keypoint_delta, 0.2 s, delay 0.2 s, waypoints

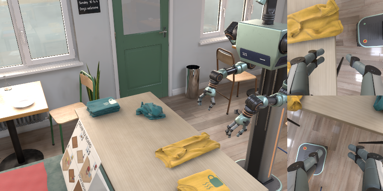R 415 931 1726, -31 94 -14, -68 -12 73, 65, tips 0 -41 145, 12 41 146, -12 41 146. L 497 904 1311, -34 93 10, 90 29 33, 55, tips 0 37 145, 12 -35 147, -12 -36 147. Base. Camera 1035, -2 43 90, 100 4 0

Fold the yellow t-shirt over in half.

R514518486477493492467475464t500502500i500499500m500498500 L525522514471497501469475503t500500500i500500500m500500500 B500500500
